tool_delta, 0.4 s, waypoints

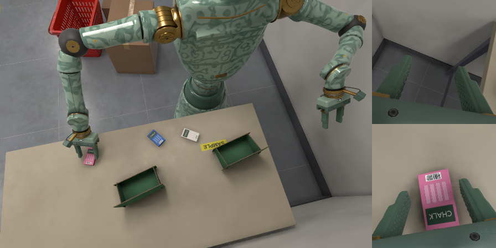R -434 972 207, -4 81 -59, -100 1 9, 66. L 600 792 307, 27 72 -64, -92 0 -39, 58. Base. Camera 1010, 1 94 35, 100 -1 0

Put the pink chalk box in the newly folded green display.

R497501523499499501494 L500500500 B500500500
